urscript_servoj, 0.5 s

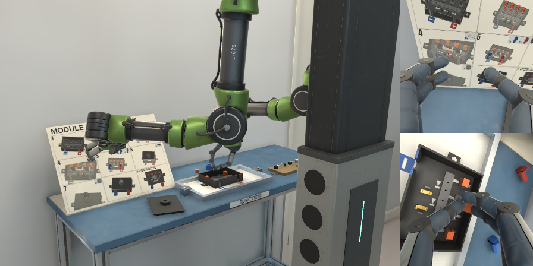R joints -10 8 76 10 -102 -23, 498 -66 925, 26 46 -85, 82 37 44, 0, tips 0 -10 145, 12 2 144, -12 12 146. L joints 47 -5 97 64 -95 25, 502 403 1059, 82 -3 -58, -3 -100 0, 50, tips 0 34 146, 12 -33 146, -12 -33 147. Torso joints 845. Base. Camera -689 899 1434, 78 -58 -24, -60 -80 0
servoj([-0.1821, 0.1334, 1.3319, 0.1810, -1.7729, -0.4090]) # right
rq_move(255) # right
set_thumb([0.000, -0.010, 0.145]) # right
set_index([0.012, 0.002, 0.144]) # right
set_middle([-0.012, 0.012, 0.146]) # right
servoj([0.8207, -0.0793, 1.6966, 1.1170, -1.6620, 0.4341]) # left
rq_move(154) # left
set_thumb([0.000, 0.034, 0.146]) # left
set_index([0.012, -0.033, 0.146]) # left
set_middle([-0.012, -0.033, 0.147]) # left
set_torso([0.845])
set_base([0.000, 0.000, 0.0000])

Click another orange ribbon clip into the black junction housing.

servoj([-0.1968, 0.1519, 1.3004, 0.1711, -1.7665, -0.4399]) # right
set_thumb([0.000, -0.005, 0.143]) # right
set_index([0.012, 0.002, 0.143]) # right
set_middle([-0.012, 0.003, 0.143]) # right
set_thumb([0.000, 0.035, 0.146]) # left
set_index([0.012, -0.032, 0.147]) # left
set_middle([-0.012, -0.032, 0.147]) # left
